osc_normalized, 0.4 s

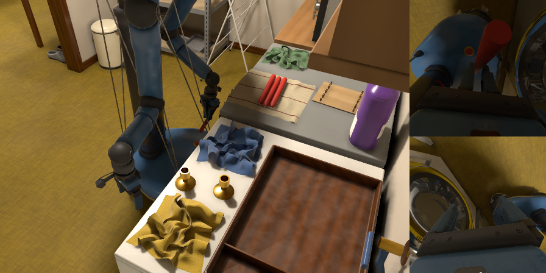R 172 -538 616, 0 0 -100, -94 35 0, 94. L 132 179 463, -4 -13 -99, 96 -29 0, 20. Base. Camera 757 -1108 1610, -33 66 -67, 89 45 0

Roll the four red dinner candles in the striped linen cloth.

[0.000, 0.000, 0.000, 0.000, 0.000, 0.000, -0.99, 0.066, 0.145, 0.103, 0.172, -0.057, 0.001, 0.70, 0.000, 0.000, 0.000]
